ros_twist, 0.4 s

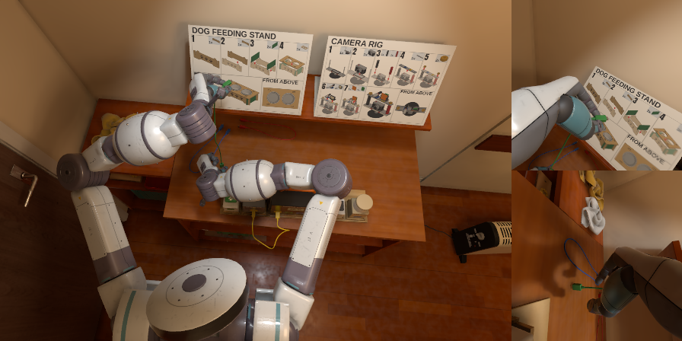R 717 56 862, 48 -43 -76, 67 74 1, 24, tips 21 27 154, 22 89 155, 9 54 93. L 796 8 1311, 56 -52 -65, -68 -73 0, 0, tips 22 -46 152, 24 -74 154, 9 -56 78. Base. Camera 160 -134 2181, 38 2 -93, 7 -100 1

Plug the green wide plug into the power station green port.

right_twist: {linear: {x: 0.000, y: 0.000, z: 0.000}, angular: {x: 0.00, y: 0.00, z: 0.00}}
right_gripper: {position: 0.024}
right_thumb: {thumb_x: 0.000, thumb_y: 0.000, thumb_z: 0.000}
right_index: {index_x: 0.000, index_y: 0.000, index_z: 0.000}
right_middle: {middle_x: 0.000, middle_y: 0.000, middle_z: 0.000}
left_twist: {linear: {x: 0.000, y: 0.000, z: 0.000}, angular: {x: 0.00, y: 0.00, z: 0.00}}
left_gripper: {position: 0.000}
left_thumb: {thumb_x: 0.000, thumb_y: 0.000, thumb_z: 0.000}
left_index: {index_x: 0.000, index_y: 0.000, index_z: 0.000}
left_middle: {middle_x: 0.000, middle_y: 0.000, middle_z: 0.000}
cmd_vel: {linear: {x: 0.000, y: 0.000}, angular: {z: 0.000}}
